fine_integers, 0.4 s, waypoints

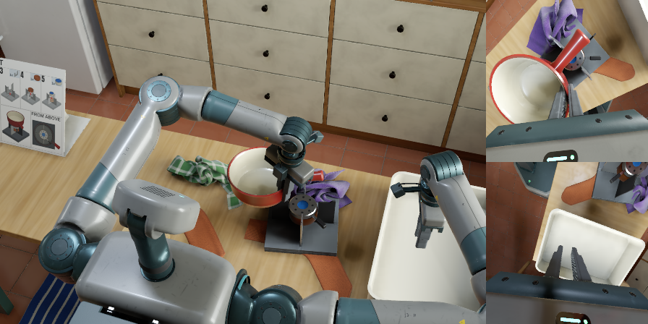R 434 -502 257, 0 0 -100, 98 20 0, 22. L 511 -131 203, 5 12 -99, -44 -89 -13, 8. Base. Camera -482 -419 1522, 61 25 -75, 32 -95 -5
43433,-50180,25716,-19922,-24281,15,2183,51090,-13085,20323,-29357,6780,-251,755,0,0,0

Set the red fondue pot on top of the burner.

43397,-50144,25745,-19924,-24283,2,2183,49879,-19175,21375,-27388,12367,-915,10,15,-7,1
